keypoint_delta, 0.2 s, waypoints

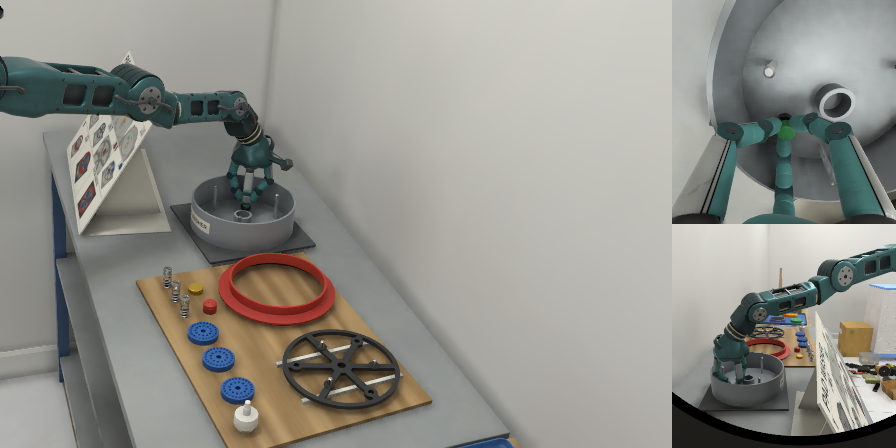R -84 901 1684, -2 100 0, -87 -2 -50, 14, tips 0 -12 150, 14 8 151, -15 8 151. Base. Camera 945, 7 49 87, 99 -13 0

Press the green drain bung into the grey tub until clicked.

R500509499515501508480499488t500531478i460480464m541480463 B500500500
